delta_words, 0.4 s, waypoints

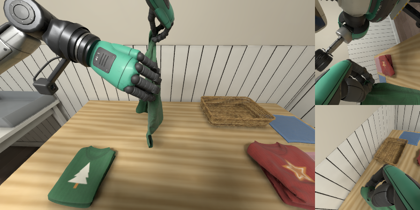R -17 2 469, -41 66 64, 91 28 30, 0, tips 5 54 118, 18 47 122, 4 60 128, -12 49 121, -27 51 109. L -17 123 235, 62 61 49, -63 0 78, 0, tips 17 -49 121, 27 -58 126, 5 -51 124, -13 -49 122, -27 -51 109. Base. Head 0 29. Camera 527, 0 57 82, 100 0 0

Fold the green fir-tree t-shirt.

R left 30 away 5 tipaway 0t514518490i501490495m501485492r500501500l500500500 L left 50 up 30 near 10 tipaway 0t502477487i493521491m500506497r500500500l500499500 B500500500 E500503
